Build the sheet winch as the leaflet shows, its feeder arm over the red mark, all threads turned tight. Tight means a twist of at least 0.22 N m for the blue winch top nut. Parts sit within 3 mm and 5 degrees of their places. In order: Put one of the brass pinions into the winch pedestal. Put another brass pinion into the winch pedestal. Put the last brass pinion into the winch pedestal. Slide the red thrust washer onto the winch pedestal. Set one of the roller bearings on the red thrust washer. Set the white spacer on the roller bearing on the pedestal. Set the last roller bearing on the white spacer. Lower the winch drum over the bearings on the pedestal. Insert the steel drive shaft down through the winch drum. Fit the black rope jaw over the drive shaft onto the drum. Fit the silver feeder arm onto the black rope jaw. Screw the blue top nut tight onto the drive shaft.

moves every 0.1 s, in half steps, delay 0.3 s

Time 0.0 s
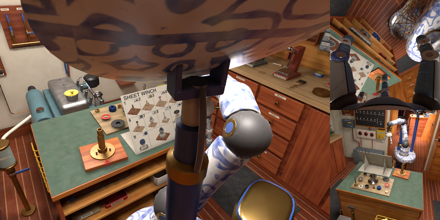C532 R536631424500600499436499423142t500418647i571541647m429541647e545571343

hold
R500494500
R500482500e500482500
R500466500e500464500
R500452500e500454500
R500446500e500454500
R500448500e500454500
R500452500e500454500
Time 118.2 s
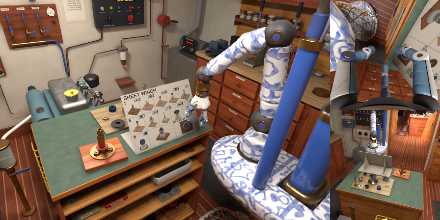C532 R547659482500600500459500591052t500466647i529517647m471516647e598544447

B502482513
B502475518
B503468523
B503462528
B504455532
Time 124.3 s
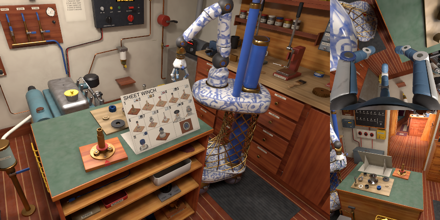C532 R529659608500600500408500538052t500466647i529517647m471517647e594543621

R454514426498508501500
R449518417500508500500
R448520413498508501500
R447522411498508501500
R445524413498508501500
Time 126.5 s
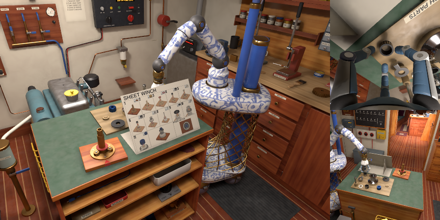C532 R495678554500600500415500553052t500466647i529517647m471517647e552564595

hold
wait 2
R501506504
R498512507
R498526507
R500538506
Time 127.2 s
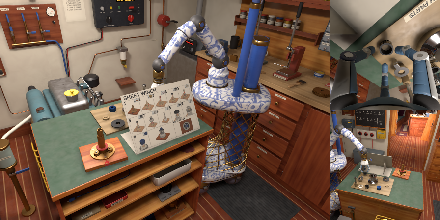C532 R495678554500600500415500553052t500466647i529517647m471517647e552564595

R501544504
R503540503
R503528503
R503518503
hold
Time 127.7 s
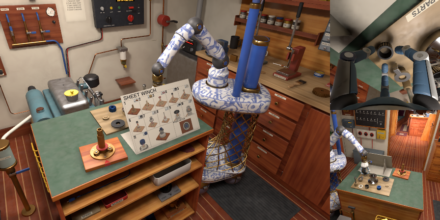C532 R494684555500600500415500553052t500466647i529517647m471517647e548567594

R504502502
Rt500504500i498498500m503499500
Rt500510500i493496500m507496500
R503500503t500513500i490494500m510494500
Rt500512499i489494500m510494500
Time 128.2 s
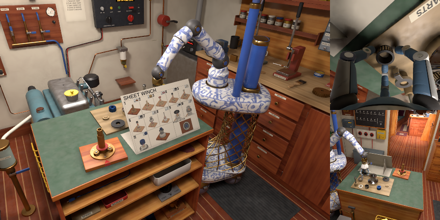C532 R494690555500600500415500553052t500466647i529517647m471517647e547569593

Rt500503499i497498499m503498499
Rt500507496i491494495m510494495
Rt500512493i485490491m516491491
Rt500514493i483490491m517490491
Rt500514494i484491492m516491492
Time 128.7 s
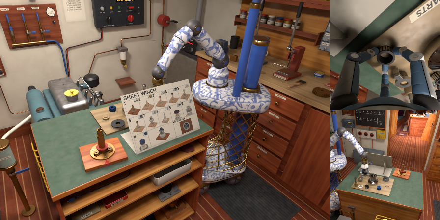C532 R494689555500600500415500553039t500475648i524515648m476514648e547569593

Ri484491493
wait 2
R503492503
R502480506
R498464515
R492448528
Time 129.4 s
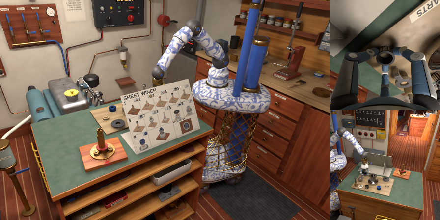C532 R494690555500600500415500553037t500475646i524514646m477514646e547569593

R486434544
R482424558
R480422568
R476420574
R475422575
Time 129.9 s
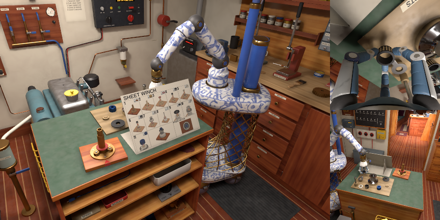C532 R491677561499600500415500553037t500475646i524514646m477514646e550564598

R475422578
R475424578
R475424578
R473426579502500499500
R473426579
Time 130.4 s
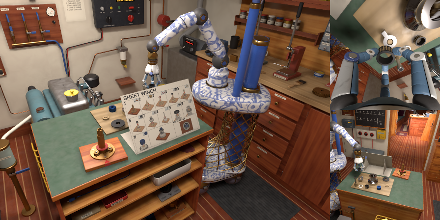C532 R484657579499600499415500553037t500475646i524514646m477514646e557556609

R473428579
R475428580
R475428580
R475428580
R476436574t500513495m516490492
